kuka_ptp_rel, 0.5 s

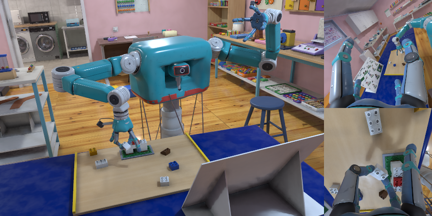R joints 20 90 -25 120 -94 81 103, 347 -442 92, 0 1 -100, -39 92 1, 25, tips 0 -19 122, 80 0 120, 0 20 122, -76 0 121. L joints 53 54 10 117 -62 67 -87, 390 187 518, 19 -98 -7, -96 -20 21, 126, tips 0 73 123, 73 0 123, 0 -73 123, -73 0 123. Torso joints 355. Base. Camera 1319 -800 658, -81 45 -37, 51 86 -6

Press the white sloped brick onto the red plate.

R: PTP_REL {A1 7.80, A2 -6.12, A3 -3.46, A4 11.81, A5 -2.36, A6 7.40, A7 -16.08}
R: GRIP(10.5)
